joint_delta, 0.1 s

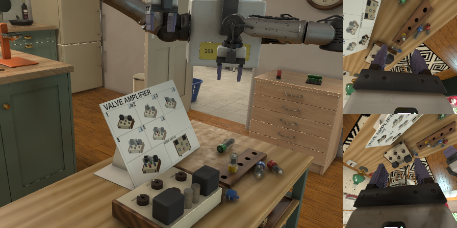R joints 144 61 -114 131 118 -90 39, 348 -263 492, 12 -1 -99, -44 90 -6, 64. L joints 94 14 -86 122 95 -92 96, 342 -21 336, 0 0 -100, 19 98 0, 56. Torso joints 352. Base. Camera 1469 -243 602, -94 2 -34, 1 100 4

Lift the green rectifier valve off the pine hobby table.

R479418527507481561420495 L455490453537433525461491 B500500500
